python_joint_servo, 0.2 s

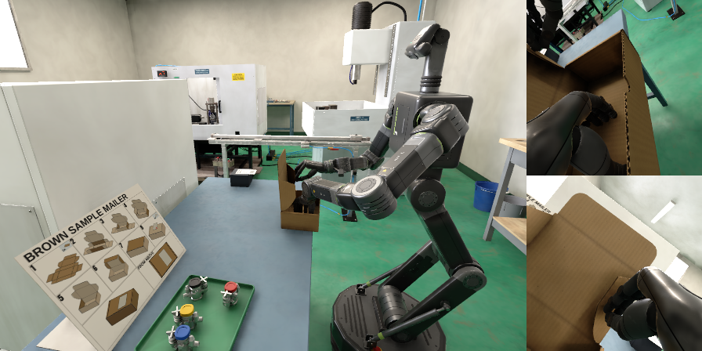R joints 12 29 -50 117 -44 -48 70, 465 -70 951, 71 13 -69, 68 12 73, 0, tips 14 42 123, 22 51 126, 4 50 125, -12 51 121, -27 53 109. L joints 51 37 -82 95 67 -41 -16, 409 58 817, 0 -1 -100, -34 94 -1, 72, tips 15 -2 124, 21 -88 125, 4 -91 125, -13 -92 122, -27 -92 108. Torso joints 377. Base. Camera 385 1133 1409, 18 -92 -34, -98 -19 -2
right.servo_j([0.208, 0.503, -0.872, 2.035, -0.762, -0.846, 1.227])
right.gripper.move(0.000)
right.move_thumb(0.014, 0.042, 0.123)
right.move_index(0.022, 0.051, 0.126)
right.move_middle(0.004, 0.050, 0.125)
right.move_ring(-0.012, 0.051, 0.121)
right.move_little(-0.027, 0.053, 0.109)
left.servo_j([0.888, 0.649, -1.424, 1.659, 1.175, -0.713, -0.281])
left.gripper.move(0.072)
left.move_thumb(0.015, -0.002, 0.124)
left.move_index(0.021, -0.088, 0.125)
left.move_middle(0.004, -0.091, 0.125)
left.move_ring(-0.013, -0.092, 0.122)
left.move_little(-0.027, -0.092, 0.108)
torso.move(0.377)
base.move(0.000, 0.000, 0.000)

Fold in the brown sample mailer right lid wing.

right.servo_j([0.222, 0.573, -0.874, 2.140, -0.575, -0.963, 1.126])
right.move_thumb(0.014, 0.044, 0.122)
right.move_index(0.021, 0.050, 0.125)
right.move_middle(0.004, 0.049, 0.125)
right.move_ring(-0.012, 0.052, 0.121)
left.servo_j([0.873, 0.647, -1.432, 1.643, 1.173, -0.700, -0.293])
left.move_thumb(0.015, -0.004, 0.125)
left.move_index(0.021, -0.090, 0.125)
left.move_middle(0.004, -0.090, 0.125)
